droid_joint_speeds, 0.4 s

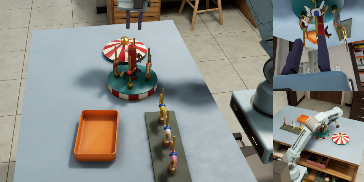R joints 50 30 32 81 -14 89 -125, 554 -185 1010, 14 43 -89, -96 29 -1, 30. Torso joints 389. Camera 749 939 1622, -13 -77 -62, -99 17 0

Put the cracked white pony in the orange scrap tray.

[-0.02, -0.03, 0.02, 0.14, 0.17, -0.17, 0.10, 0.69, 0.000]
